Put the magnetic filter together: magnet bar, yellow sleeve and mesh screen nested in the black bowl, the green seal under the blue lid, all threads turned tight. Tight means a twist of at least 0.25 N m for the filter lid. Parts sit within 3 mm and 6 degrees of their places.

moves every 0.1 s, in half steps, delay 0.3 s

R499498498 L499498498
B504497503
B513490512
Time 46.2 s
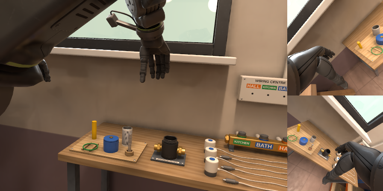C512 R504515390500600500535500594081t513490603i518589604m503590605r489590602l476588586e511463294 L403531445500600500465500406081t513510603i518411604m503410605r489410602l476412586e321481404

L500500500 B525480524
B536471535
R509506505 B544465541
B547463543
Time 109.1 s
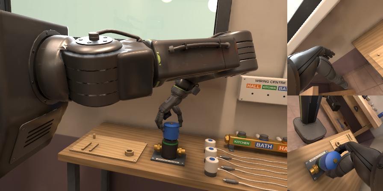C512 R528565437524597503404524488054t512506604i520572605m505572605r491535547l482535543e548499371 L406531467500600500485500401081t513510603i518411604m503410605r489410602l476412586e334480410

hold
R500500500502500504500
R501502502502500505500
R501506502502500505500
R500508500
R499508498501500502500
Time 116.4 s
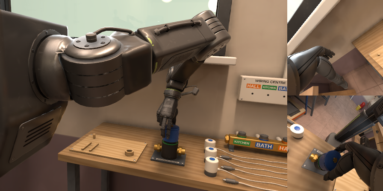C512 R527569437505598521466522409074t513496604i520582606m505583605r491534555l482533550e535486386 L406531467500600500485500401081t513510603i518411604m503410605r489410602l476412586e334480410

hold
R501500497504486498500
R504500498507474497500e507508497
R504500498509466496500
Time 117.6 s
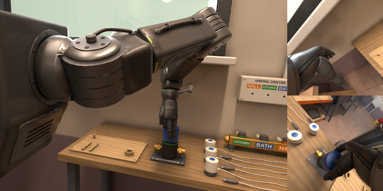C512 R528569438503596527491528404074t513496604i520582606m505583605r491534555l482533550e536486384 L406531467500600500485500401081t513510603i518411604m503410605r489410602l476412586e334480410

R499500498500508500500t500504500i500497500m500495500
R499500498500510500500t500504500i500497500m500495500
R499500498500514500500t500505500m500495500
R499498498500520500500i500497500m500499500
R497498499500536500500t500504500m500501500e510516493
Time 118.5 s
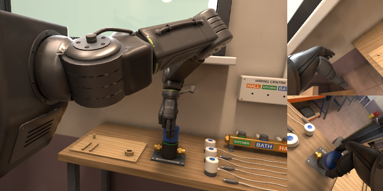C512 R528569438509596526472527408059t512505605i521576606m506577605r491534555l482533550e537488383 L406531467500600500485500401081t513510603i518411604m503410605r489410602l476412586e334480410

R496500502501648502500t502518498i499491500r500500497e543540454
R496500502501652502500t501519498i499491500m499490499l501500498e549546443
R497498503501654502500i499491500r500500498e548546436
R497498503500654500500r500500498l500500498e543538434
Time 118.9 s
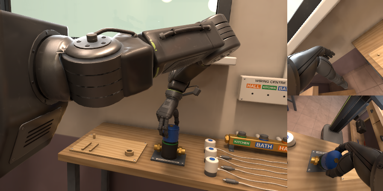C512 R528569438524596515420528447056t513507605i520575606m506575605r492533553l482533548e542492379 L406531467500600500485500401081t513510603i518411604m503410605r489410602l476412586e334480410

R499498503500652500500r500500498l500500498e536534439
R500498504502652499500
R500498504502652499500r500500498l500501498e524516447
R502498504502654499500
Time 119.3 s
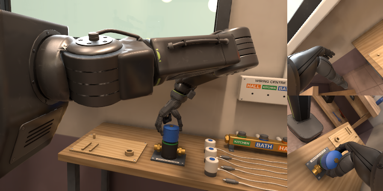C512 R528569437527596492407528524056t513507605i520575606m505575605r492533551l482533546e549498369 L406531467500600500485500401081t513510603i518411604m503410605r489410602l476412586e334480410

R501498502502654499500
R501498502500654500500m500491499r500501499l500501499e507504481
R503498501500654500500
R503498501500654500500
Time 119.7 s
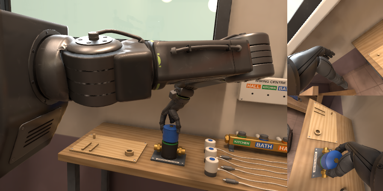C512 R529569437513596475456528585056t513507605i520575605m505575605r492533549l482534544e553500361 L406531467500600500485500401081t513510603i518411604m503410605r489410602l476412586e334480410

R503498501502654499500e491492524
R504498498501654497500r500501499l500501499
R504498498499654498500e479478549
R503498497499654498500
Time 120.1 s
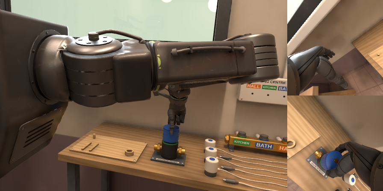C512 R528570437489596474533528590056t512507605i520575605m505575605r492534548l482535543e553500360 L406531467500600500485500401081t513510603i518411604m503410605r489410602l476412586e334480410

R503498497497654499500e465468567
R502498495497654499500t504519498r499501499e456458573
R502498495497654499500e450448573
R499498494497654499500e445446571
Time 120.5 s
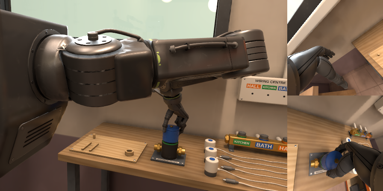C512 R528570437473596491589528535056t510507604i520575605m505575605r492535547l481536543e550498367 L406531467500600500485500401081t513510603i518411604m503410605r489410602l476412586e334480410

R499498494497650499500e446454564
R499498494497636499500e453466552
R498498495498612501500e465478538
R500498496498576501500
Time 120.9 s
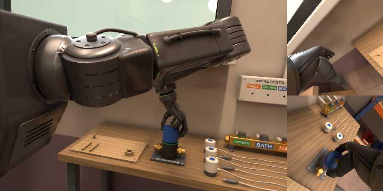C512 R528570438475596514586528458055t511507604i520575605m505575605r491536547l481536543e543490377 L406531467500600500485500401081t513510603i518411604m503410605r489410602l476412586e334480410

hold
hold
hold
Rt504518498i498491500m500490499
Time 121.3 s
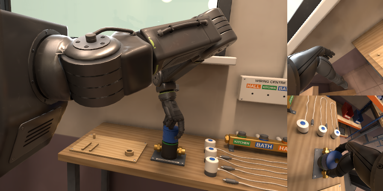C512 R528570438485596523555528421055t512507604i520575605m505575605r491536547l481536543e538487382 L406531467500600500485500401081t513510603i518411604m503410605r489410602l476412586e334480410

hold
Rt502509500i499496500m500495500
R501498497501496502500t499500500i501500500m501500500
R501498497501494502500t499499500i501501500m500501500
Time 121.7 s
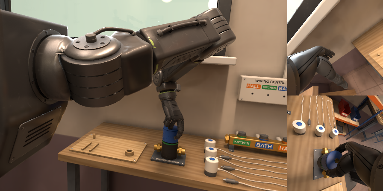C512 R528570438485596523554527420055t513507604i519575605m505575605r491536547l481536543e538487382 L406531467500600500485500401081t513510603i518411604m503410605r489410602l476412586e334480410

R501498497500492500500t499499500i501502500m500502500
R499498498500482500500t500499500i500502500m500502500
R499498498500462500500t500498500i500503500m500503500
R500498500500432500500t500490500i500507500m500507500r500499503l500499503
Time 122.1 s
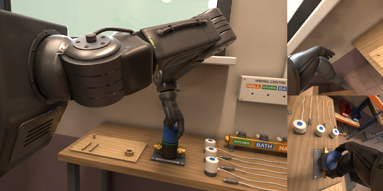C512 R528570438484596523555528421060t512504604i520577605m505577605r491536547l481536543e538487382 L406531467500600500485500401081t513510603i518411604m503410605r489410602l476412586e334480410

R503498501500396500500t500491500i500505500m500505500e512492479
R503498501500370500500t501495500i500502500r500499506l500499503
R501498502500354500500m501500500r500500504l501498504
R499498503500348500500r500500502e543526445
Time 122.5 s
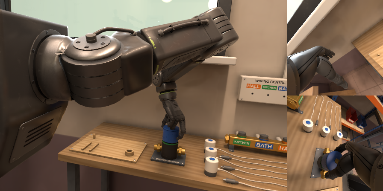C512 R528570438478596517577528442074t512496605i520583605m505583605r491535549l481535545e540486380 L406531467500600500485500401081t513510603i518411604m503410605r489410602l476412586e334480410

R497498503500346500500r500500502l500500501e552550436
R497498503500346500500l500500501e554568431
R496498502500346500500r500500502e548570432
R498498501502346499500l501500502
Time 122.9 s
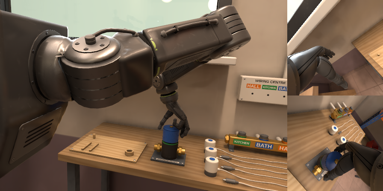C512 R528570438472596495595528516075t513495605i520583605m506583605r491534553l482533548e545489372 L406531467500600500485500401081t513510603i518411604m503410605r489410602l476412586e334480410

R498498501503346501500
R496498500503346501500r500499501
R496500500501346502500
R495500498503346501500
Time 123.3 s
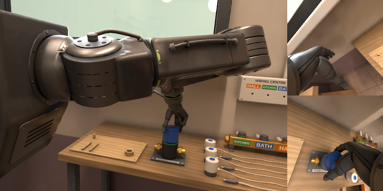C512 R528570438485596476550529582075t513495605i520583605m506583605r491534555l482533550e552498362 L406531467500600500485500401081t513510603i518411604m503410605r489410602l476412586e334480410

R495498498503346501500
R495498498503344501500e492510526
R497498497501344502500
R496498495501344502500
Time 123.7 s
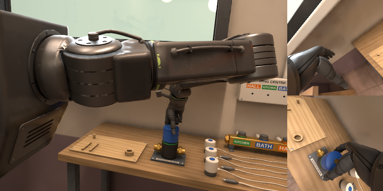C512 R528570437508596472472529592075t513495605i520583605m506583605r491534556l482533550e553501360 L406531467500600500485500401081t513510603i518411604m503410605r489410602l476412586e334480410

R496498495501344502500e478504552
R495498494501344502500
R498498495501344502500e468492561
R498498495501344502500e465484562
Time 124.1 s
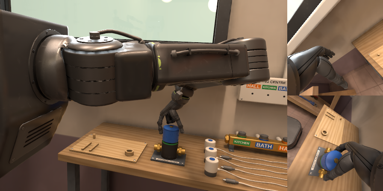C512 R528570437526596487413529539075t513495605i520583605m506583605r491533556l482533550e551503366 L406531467500600500485500401081t513510603i518411604m503410605r489410602l476412586e334480410

R499496494500344500500e458462563
R501496493500344500500e452444564
R502496495500344500500e444428561
R505496496500356500500e448432550
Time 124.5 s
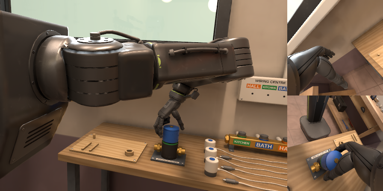C512 R528570437525596511413528460075t513495605i520583605m506583605r491533556l482533550e546501375 L406531467500600500485500401081t513510603i518411604m503410605r489410602l476412586e334480410

R505496496499374498500e458446537
R505496498499408498500
R503498497499446498500
hold
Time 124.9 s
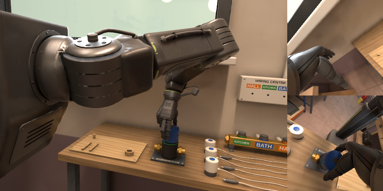C512 R528570438509596526468528409075t513495605i520583605m506583605r491533556l482533550e539490382 L406531467500600500485500401081t513510603i518411604m503410605r489410602l476412586e334480410

R501500497500492500500
hold
R499498498
hold
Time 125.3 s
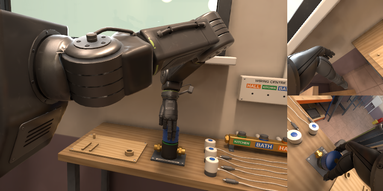C512 R528570437503596527491528404075t513495605i520583605m506583605r491533556l482533550e538488383 L406531467500600500485500401081t513510603i518411604m503410605r489410602l476412586e334480410

Rt500502500i500498500m500497500
R499498498500502500500t500504500i500495500m500495500
R499498498500504500500t500504500m500495500
R499498498500508500500t500504500i500496500m500495500
R499498498502510499500t500504500i500496500m500495500
R499500498502514499500i500496500m500495500e495498504
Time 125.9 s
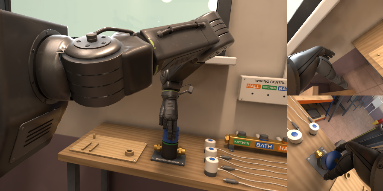C512 R528570437503596527491527404068t513498605i520579606m506579605r491533556l482533550e538488383 L406531467500600500485500401081t513510603i518411604m503410605r489410602l476412586e334480410

R497500499500520500500t500503500i500496500m499500500
R497498499500536500500t500503500i500501500m500501500
R496498500500556500500t500503500
R496498500500588500500t500503500
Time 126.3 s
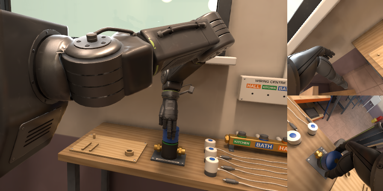C512 R528570437505596528485528405060t513503605i520575605m506575605r491533556l482533550e538488383 L406531467500600500485500401081t513510603i518411604m503410605r489410602l476412586e334480410

R496500500500618500500t500503500
R496500502500638500500i499498500m500498500e533532467
R496500502500648500500t501509500i499494501m500495500r500500498l500500498e543540454
R498500501500652500500t501516499i499491500m499491499e548546445
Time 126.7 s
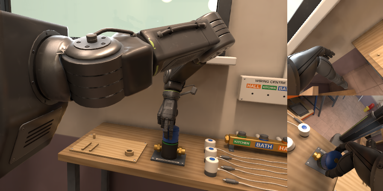C512 R528570438514596524455528415059t512505605i520577605m506577605r491533556l482533550e539490382 L406531467500600500485500401081t513510603i518411604m503410605r489410602l476412586e334480410

R499500503500654500500t502518498i499491500r500500497e547544434
R499500503501654502500t503519498i499490500m500491499l501500498e544546434
R499498503503654501500r500500498
R501498502502652499500r500500498l501500498
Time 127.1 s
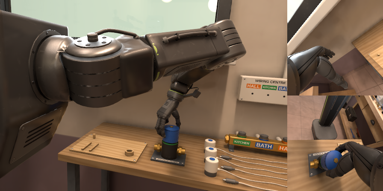C512 R528570438527596507408528474056t511507605i520575606m505575605r491533554l482533548e546496374 L406531467500600500485500401081t513510603i518411604m503410605r489410602l476412586e334480410

R501498502502652499500r500500498l500500498e523512450
R501498502502652499500
R501498502502652499500r500500498l500500498e514512467
R500498500502652499500
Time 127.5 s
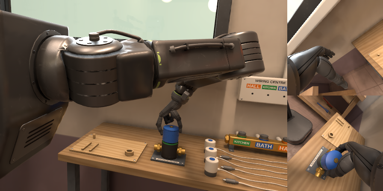C512 R529570438523596484419528551055t511507604i520575605m505574605r491533551l482533546e551499364 L406531467500600500485500401081t513510603i518411604m503410605r489410602l476412586e334480410

R500498500502652499500
R502498499501654497500r500501499l500501499
R502498499501654497500e488484527
R502498499501654497500
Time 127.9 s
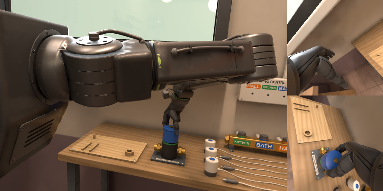C512 R529570437504596472484528594055t511507604i520575606m505574605r492533549l482533544e554501359 L406531467500600500485500401081t513510603i518411604m503410605r489410602l476412586e334480410

R502498499499652498500e479478549
R501498497499652498500t504518498r500501499l500501499
R501498497499652498500e467472563
R500498496497652497500e456460573
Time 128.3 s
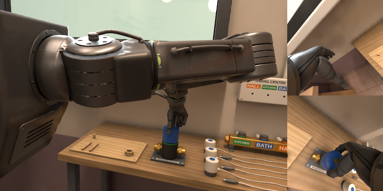C512 R528570437481596479560528575055t511507604i520575606m505574605r492534549l482534544e552499363 L406531467500600500485500401081t513510603i518411604m503410605r489410602l476412586e334480410

R500498496497654499500e450452573
R500498496497654499500t506519498r500501499e447452571
R498498496499650498500e448458564
R498498496499634498500e455468551
